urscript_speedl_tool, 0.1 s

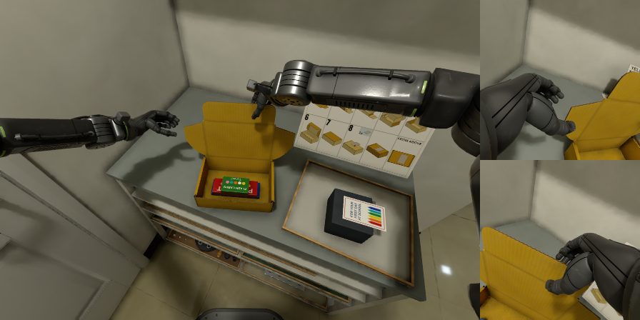R 42 385 493, -37 92 11, 8 -8 99, 38, tips 12 14 105, 17 65 106, 3 63 105, -10 63 102, -23 65 92. L -202 457 497, 86 50 5, 6 0 -100, 43, tips 13 -11 105, 18 -68 105, 3 -67 105, -10 -67 102, -23 -70 92. Base. Camera 1420, 0 78 63, 100 0 0

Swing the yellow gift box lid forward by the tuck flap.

speedl(in_tool([0.000, 0.000, 0.000, 0.00, 0.00, 0.00]), a=5) # right
rq_move(198) # right
set_thumb([0.000, 0.030, 0.000]) # right
set_index([0.000, -0.042, 0.001]) # right
set_middle([0.000, -0.037, 0.000]) # right
set_ring([0.000, -0.037, 0.001]) # right
set_little([0.010, -0.044, -0.003]) # right
speedl(in_tool([0.000, 0.000, 0.000, 0.00, 0.00, 0.00]), a=5) # left
rq_move(118) # left
set_thumb([0.000, 0.000, 0.000]) # left
set_index([0.000, 0.000, 0.000]) # left
set_middle([0.000, 0.000, 0.000]) # left
set_ring([0.000, 0.000, 0.000]) # left
set_little([0.000, 0.000, 0.000]) # left
set_base([0.000, 0.000, 0.00])
